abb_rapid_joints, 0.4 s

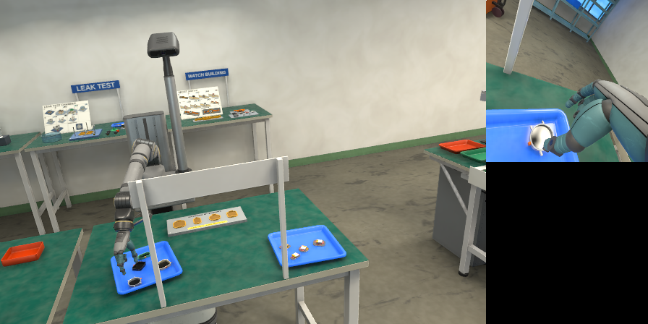R joints -3 60 -22 55 20 28 17, 713 -84 80, 11 15 -98, 87 -50 2, 38, tips 12 4 104, 12 73 105, 5 37 63. Torso joints 576. Base. Camera 1790 105 777, -92 19 -34, 23 97 -9
MoveAbsJ [-3.0,60.4,-21.7,55.2,20.5,27.8,17.1], vmax, fine, tool0;
g_MoveTo 38.0;
Set_thumb [12.4,4.4,104.4];
Set_index [12.5,73.5,104.8];
Set_middle [5.1,36.7,62.5];
Set_torso [576.5];
Set_base [0.0,0.0,0.0];

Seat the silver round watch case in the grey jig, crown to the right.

MoveAbsJ [-2.2,65.9,-20.0,54.7,21.1,22.6,16.8], vmax, fine, tool0;
g_MoveTo 38.2;
Set_thumb [12.4,4.3,104.4];
Set_middle [5.1,36.5,63.1];
Set_base [0.0,-0.1,0.0];
